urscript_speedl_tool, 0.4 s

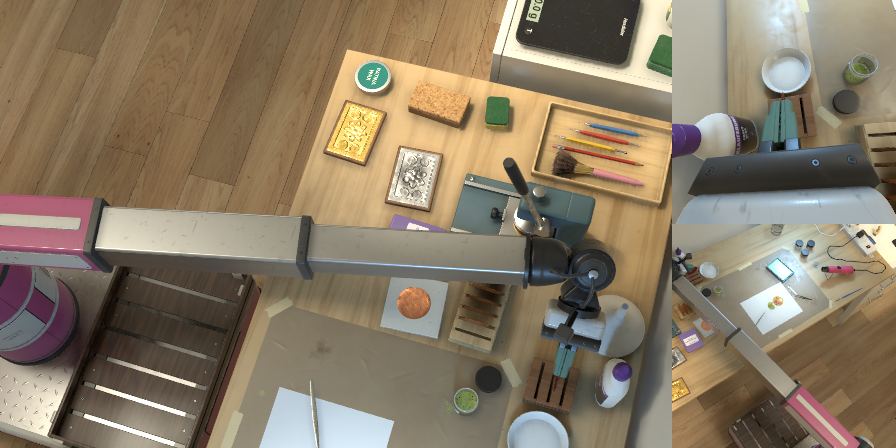R 246 1575 359, -23 61 -75, -95 0 30, 0. Camera 1685, -8 93 37, 100 8 0

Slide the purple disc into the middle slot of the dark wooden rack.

speedl(in_tool([-0.024, 0.003, 0.032, -0.02, -0.01, -0.01]), a=5)
rq_move(254)
